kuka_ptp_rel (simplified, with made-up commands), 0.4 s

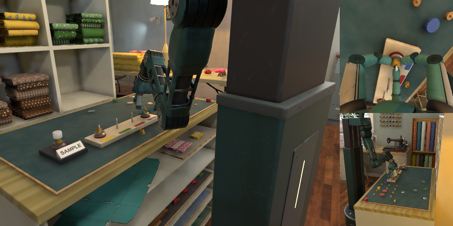R joints 24 22 111 15 -95 162, 492 -156 824, 0 0 -100, -100 1 0, 25, tips 0 -21 136, 17 10 136, -18 10 136. Torso joints 573. Base. Camera -282 418 1145, 69 -65 -32, -68 -73 -1

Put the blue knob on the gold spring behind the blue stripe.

PTP_REL {A1 1.42, A2 2.42, A3 1.15, A4 1.92, A5 -4.05, A6 -1.04}
GRIP(31.9)
SET_thumb({thumb_x 0.0, thumb_y -2.3, thumb_z 0.0})
SET_index({index_x 3.0, index_y 1.8, index_z 0.0})
SET_middle({middle_x -2.0, middle_y 1.8, middle_z 0.0})
